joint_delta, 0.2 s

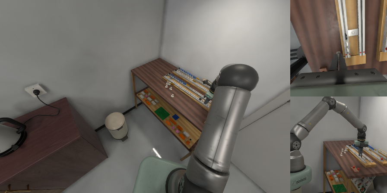R joints 6 45 -14 86 13 51 106, 611 -155 908, 0 0 -100, 76 -65 0, 4. Torso joints 536. Base. Camera 7 171 1544, 63 18 -75, 27 -96 0

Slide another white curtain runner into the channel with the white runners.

R551512503461491530429496 B500500500
